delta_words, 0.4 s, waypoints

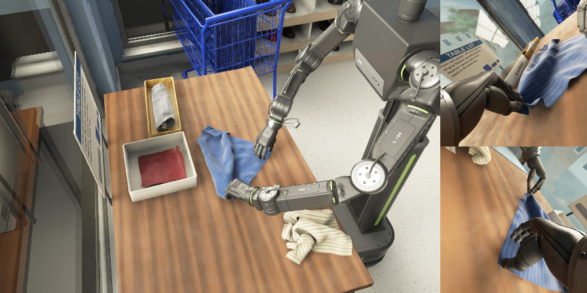R 151 1094 958, -2 100 -1, -63 -2 -77, 42, tips 12 12 104, 18 67 105, 3 67 105, -10 67 102, -23 68 92. L 12 1059 745, -32 90 28, 68 43 -59, 0, tips 13 -31 105, 21 -38 104, 5 -39 106, -11 -38 103, -24 -40 92. Base. Camera 1906, -2 74 68, 100 3 0

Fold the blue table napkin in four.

R down 4 tipnear 1 close 21t500506500i500494500m500494500r500494500l500493500 L left 1 away 1 cw 1t501479492i495508496m499507496r500500500l500499500 B500500500
